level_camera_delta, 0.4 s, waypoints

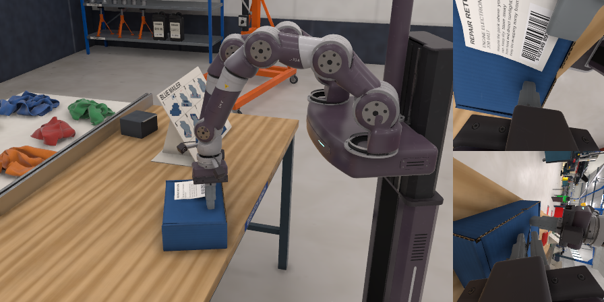R -53 704 1371, 5 39 -92, 20 -91 -37, 12. L -49 728 1263, 1 100 -6, 99 0 15, 0. Base. Camera 821, 0 41 91, 100 1 0

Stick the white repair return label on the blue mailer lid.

R500500500500500500488 L499492500500500500501 B500500500
